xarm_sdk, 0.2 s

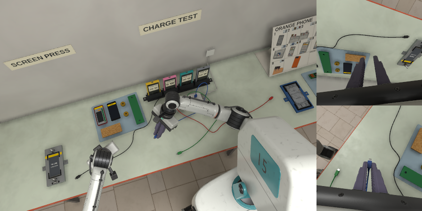R 476 136 121, -10 40 -91, 96 26 1, 12. L 490 402 190, 42 11 -90, -25 97 0, 25. Base. Camera 105 226 1215, 42 -13 -90, -44 -90 -7
right.set_servo_cartesian([475.9, 136.1, 121.1, 179.6, -24.1, 105.4])
right.set_gripper_position(78)
left.set_servo_cartesian([489.6, 402.5, 190.2, -180.0, 25.7, -165.6])
left.set_gripper_position(164)
base.move(0.0, 0.0, 0.0)

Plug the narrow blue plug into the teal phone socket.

right.set_servo_cartesian([497.1, 93.9, 159.7, 179.8, -12.5, 114.0])
right.set_gripper_position(0)
left.set_servo_cartesian([489.5, 402.5, 190.2, -180.0, 25.7, -165.7])
base.move(-0.1, 0.0, 0.0)
